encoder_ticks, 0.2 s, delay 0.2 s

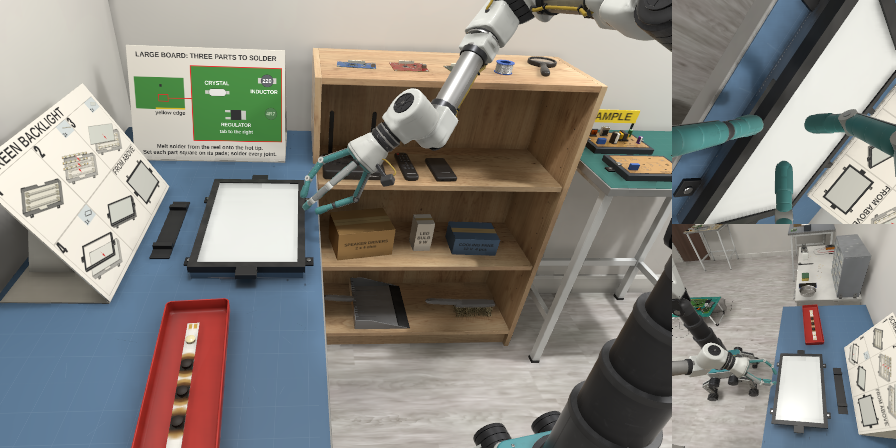R joints 25 88 -74 114 -8 -31 99, 519 -474 74, 70 -7 -71, 71 -5 70, 40, tips 0 -26 199, 23 13 199, -23 13 199. Torso joints 436. Base. Camera 692 382 618, -22 -80 -56, -97 23 5
2334,3048,1208,3349,1963,1700,3170,40,0,-26,199,23,13,199,-23,13,199,436,0,0,2048

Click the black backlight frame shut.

2502,2990,1276,3360,2604,1544,2548,40,0,-26,199,23,13,199,-22,13,199,436,0,0,2048
